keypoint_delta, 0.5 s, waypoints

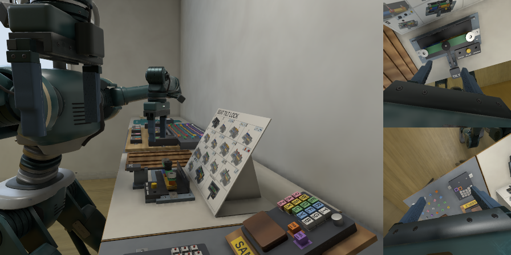R -157 35 304, 0 100 0, 9 0 100, 110. L -117 154 824, 0 100 0, -33 0 -94, 70. Base. Camera 332, 0 15 99, 100 -1 0

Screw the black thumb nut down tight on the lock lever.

R500500500 L464487502500500499500501499
